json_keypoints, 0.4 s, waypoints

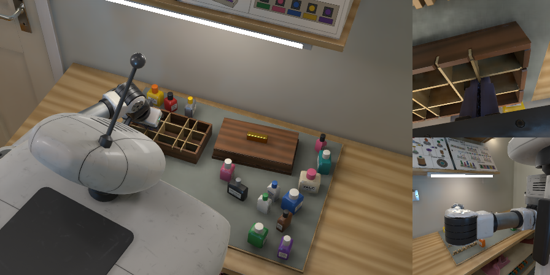R 687 303 54, 41 7 -91, -16 99 0, 2. Base. Camera -230 -414 1303, 58 33 -75, 51 -86 1
{"arm": {"points": [637.5, 295.2, 163.0, 688.7, 292.6, 53.9, 685.2, 314.3, 54.0]}, "base": [0.0, 0.0, 0.000]}

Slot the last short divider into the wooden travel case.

{"arm": {"points": [638.7, 295.6, 160.6, 691.7, 276.2, 51.1, 682.7, 331.5, 51.2]}, "base": [-0.7, 0.2, 0.000]}
